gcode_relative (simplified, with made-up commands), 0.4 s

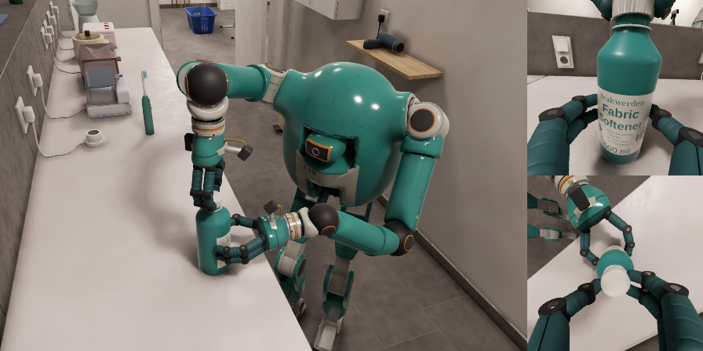R 611 -110 195, 0 0 -100, 98 20 0, 29, tips 0 -24 145, 12 23 146, -12 21 146. L 612 -91 78, 63 -77 -11, -77 -63 0, 62, tips 0 52 145, 12 -28 147, -12 -28 147. Camera 1165 245 686, -76 -33 -56, -42 90 4

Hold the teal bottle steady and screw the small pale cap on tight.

T1 G91 G1 X-1.6 Y0.6 Z-2.1 A0.0 B-0.2 C-30.2 S14.5
T2 G91 G1 X0.0 Y0.0 Z0.0 A0.0 B0.0 C0.0 S47.5
